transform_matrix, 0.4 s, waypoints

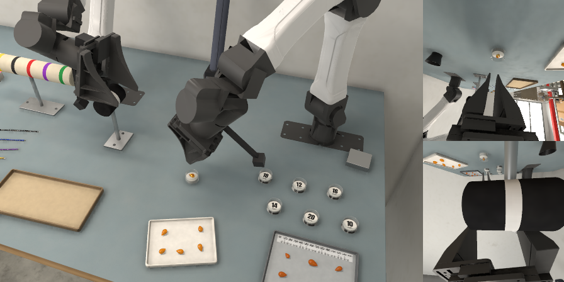R 253 -122 166, 8 98 -20, -99 4 -16, 75. L 291 44 66, -6 -63 -77, 100 -9 0, 13. Camera 810 255 633, -70 -23 -68, -31 95 0
right matrix: 0.148 -0.986 0.076 0.253 -0.205 0.044 0.978 -0.122 -0.967 -0.160 -0.196 0.166; gripper: 0.075
left matrix: 0.070 0.996 -0.056 0.291 0.772 -0.089 -0.630 0.044 -0.632 0.001 -0.775 0.066; gripper: 0.013

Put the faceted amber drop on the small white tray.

left matrix: 0.095 0.993 -0.071 0.294 0.799 -0.118 -0.589 0.043 -0.594 -0.001 -0.805 0.023
